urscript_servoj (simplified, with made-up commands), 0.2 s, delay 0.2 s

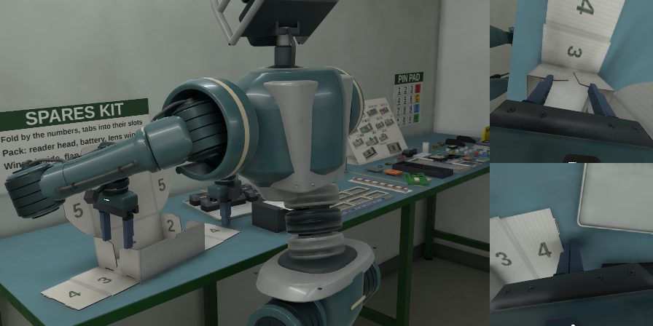R joints 73 56 -100 102 -106 68 -132, 423 -280 819, 1 0 -100, 2 -100 0, 0. L joints 66 39 -80 109 69 -90 159, 416 136 892, 4 0 -100, 100 2 4, 67. Torso joints 425. Base. Camera -562 891 1346, 60 -77 -22, -79 -61 -2
right: servoj([1.2684, 0.9836, -1.7461, 1.7769, -1.8440, 1.1947, -2.2975])
right: rq_move(255)
left: servoj([1.1455, 0.6830, -1.3883, 1.9075, 1.2006, -1.5724, 2.7793])
left: rq_move(99)
set_torso([0.425])
set_base([0.000, 0.000, 0.0000])

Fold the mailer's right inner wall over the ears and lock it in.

right: servoj([1.2650, 0.9639, -1.7639, 1.7469, -1.8443, 1.1739, -2.3006])
right: rq_move(243)
left: servoj([1.1249, 0.6687, -1.4033, 1.8508, 1.2088, -1.5541, 2.7433])
left: rq_move(94)
set_torso([0.424])
set_base([0.000, 0.000, 0.0001])
